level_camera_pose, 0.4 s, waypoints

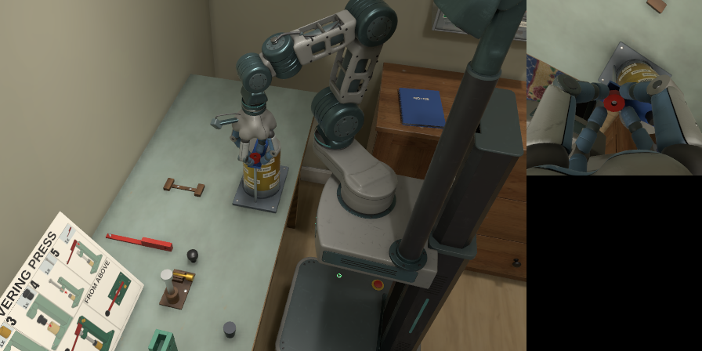R -20 872 894, 0 100 0, 46 0 89, 32, tips 0 -23 155, 23 0 156, 0 28 157, -28 0 157. Base. Camera 1878, 0 73 69, 100 0 0
R495718474500600500546500589032t500500500i500500500m500500500r500500500 B500500500

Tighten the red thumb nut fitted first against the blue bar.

R496709477500600500475500597046t500491501i510500501m500505500r495500500
